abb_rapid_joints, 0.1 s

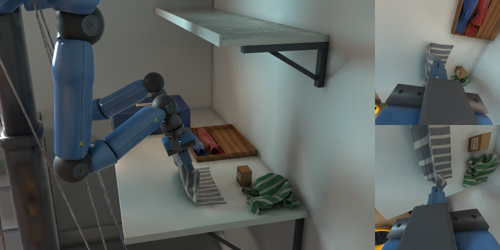R joints -23 -16 130 -9 -96 -66, 378 -128 136, 33 -2 -94, 94 -7 34, 2. L joints -26 -10 129 -7 -100 109, 396 92 156, 33 -3 -94, 94 -8 33, 2. Torso joints 746. Base. Camera 38 -1222 709, 28 90 -35, 95 -30 -1
T_ROB_R: MoveAbsJ [-22.6,-15.8,129.8,-8.7,-96.3,-65.5], vmax, fine, tool0;
T_ROB_R: g_MoveTo 1.9;
T_ROB_L: MoveAbsJ [-25.8,-10.2,128.8,-6.8,-100.4,108.9], vmax, fine, tool0;
T_ROB_L: g_MoveTo 1.8;
Set_torso [746.4];
Set_base [0.0,0.0,0.0];

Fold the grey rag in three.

T_ROB_R: MoveAbsJ [-22.6,-16.6,128.5,-7.3,-97.5,-65.1], vmax, fine, tool0;
T_ROB_R: g_MoveTo 0.0;
T_ROB_L: MoveAbsJ [-26.0,-10.9,127.2,-5.9,-101.8,109.9], vmax, fine, tool0;
T_ROB_L: g_MoveTo 0.0;
Set_base [0.0,-0.1,0.0];
